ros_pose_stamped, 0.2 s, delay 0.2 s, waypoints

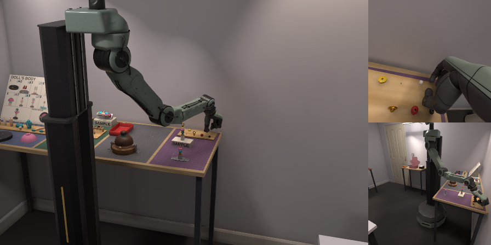R 442 649 826, -11 10 -99, 49 87 4, 10, tips 22 36 129, 24 77 131, 8 52 89, -13 49 79. Base. Camera 554 -1421 1637, -12 93 -35, 99 14 2
pose: {position: {x: 0.4416, y: 0.6492, z: 0.8261}, orientation: {x: -0.249, y: -0.965, z: -0.036, w: 0.068}}
gripper: {position: 0.0098}
thumb: {thumb_x: 0.0222, thumb_y: 0.0357, thumb_z: 0.1286}
index: {index_x: 0.0238, index_y: 0.0767, index_z: 0.1310}
middle: {middle_x: 0.0077, middle_y: 0.0524, middle_z: 0.0892}
ring: {ring_x: -0.0133, ring_y: 0.0486, ring_z: 0.0793}
base: {forward: 0.0000, left: 0.0000, turn_left: 0.000}

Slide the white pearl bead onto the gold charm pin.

pose: {position: {x: 0.4393, y: 0.6509, z: 0.8321}, orientation: {x: -0.348, y: -0.921, z: -0.073, w: 0.158}}
gripper: {position: 0.0105}
thumb: {thumb_x: 0.0220, thumb_y: 0.0361, thumb_z: 0.1283}
index: {index_x: 0.0237, index_y: 0.0770, index_z: 0.1310}
middle: {middle_x: 0.0078, middle_y: 0.0523, middle_z: 0.0898}
ring: {ring_x: -0.0133, ring_y: 0.0486, ring_z: 0.0794}
base: {forward: 0.0001, left: 0.0000, turn_left: 0.000}
